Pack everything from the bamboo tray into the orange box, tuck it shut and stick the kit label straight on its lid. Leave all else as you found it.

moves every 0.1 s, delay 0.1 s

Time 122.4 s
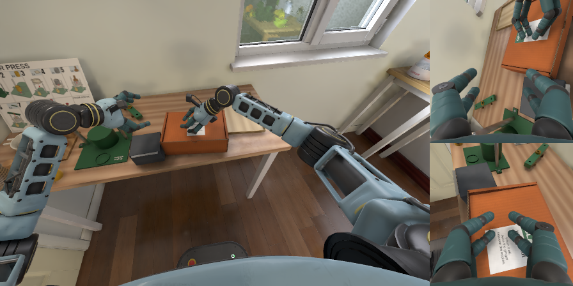C551 R470608362430570510511496599022t519481631i519519631m481519631r481481631e568576308 L431585353537556575532568434079t519548631i519452631m481452631r481548631e392593249

R532501501
R523511501
R512517501
R504514500
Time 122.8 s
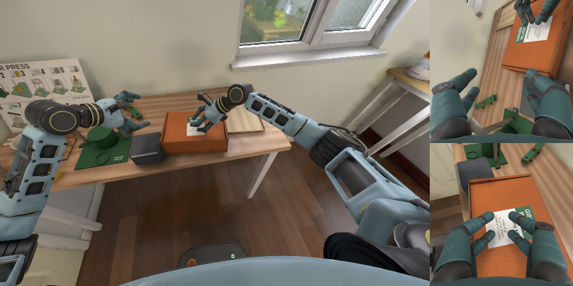C551 R480608363429570510511496599022t519481631i519519631m481519631r481481631e575576306 L431585353537556575531568434079t519548631i519452631m481452631r481548631e392593250

R501508499
hold
hold
hold
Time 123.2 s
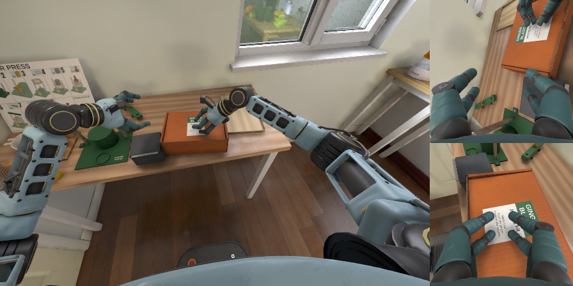C551 R481610364429570511511496599022t519481631i519519631m481519631r481482631e576578306 L431585354537556575531568434079t519548631i519452631m481452631r481548631e392593250

hold
hold
L501500500
Rr500499501
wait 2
R503492500t500487500i500512500m500514500r500485500e503493502
R508479500500501500500t500480500i500520500m500525500r500473500
R521465501500505502500m500528499r500472499
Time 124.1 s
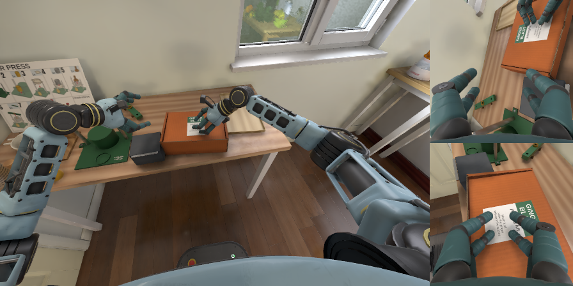C551 R482609364430570510511496599033t519475631i519524631m481524631r481476631e576577306 L431585354537556575532568434079t519548631i519452631m481452631r481548631e392593250

R535458500500508504500m500513500r500488500
R550462501500513506500m500502500r500499500
R558469502500515507500m500496500r500504500
R562475503500517508500
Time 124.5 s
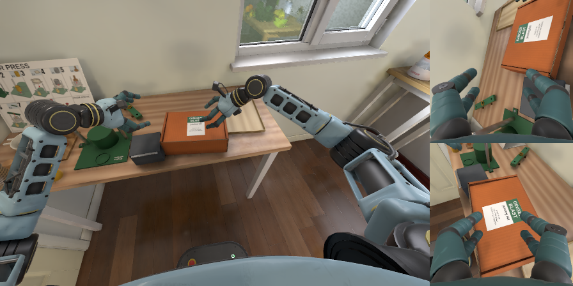C551 R494596364428567518522497598061t519461631i519538631m481542631r481459631e586573303 L431585353537556575531568434079t519548631i519452631m481452631r481548631e392593250

R561477503500517508500
R554480502500515507500
R543484502500512505500
R526490501500507503500
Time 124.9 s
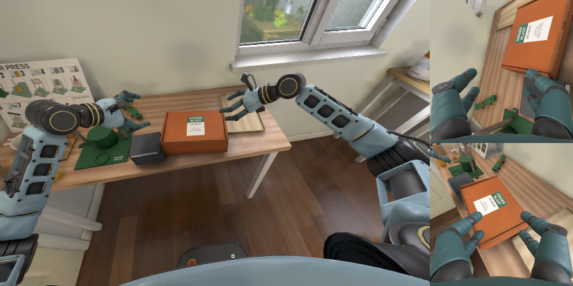C551 R513589366427560532540499592061t519461631i519539631m481539631r481461631e602570293 L431585354537556575531568434079t519548631i519452631m481452631r481548631e391593250

L500500499
R503499499
hold
hold
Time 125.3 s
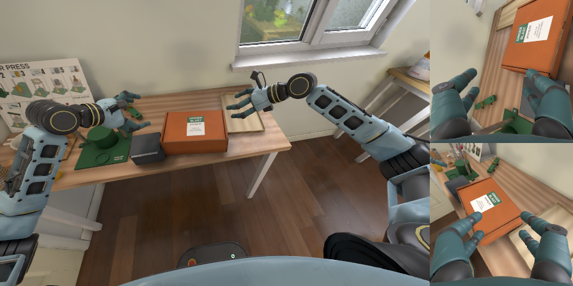C551 R518587367427559535544500590061t519461631i519539631m481539631r481461631e606569289 L431585354537556575531568434079t519548631i519452631m481452631r481548631e392593250

hold
R500499499
hold
hold
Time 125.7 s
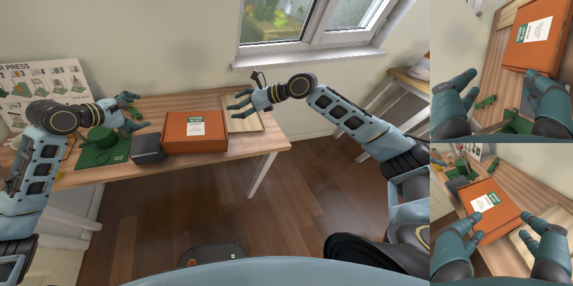C551 R518587367427559535544500590061t519461631i519539631m481539631r481461631e606569289 L431585354537556575531568434079t519548631i519452631m481452631r481548631e392593250

hold
hold
hold
hold
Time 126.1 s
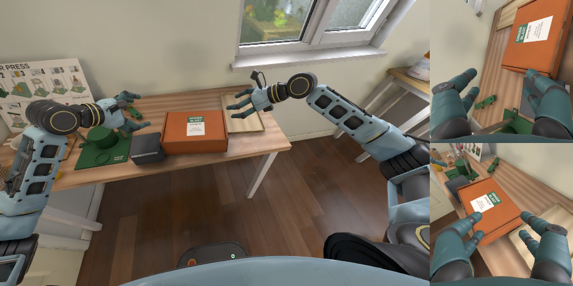C551 R518587367427559535544500590061t519461631i519539631m481539631r481461631e606569289 L431585354537556575531568434079t519548631i519452631m481452631r481548631e392593250

done
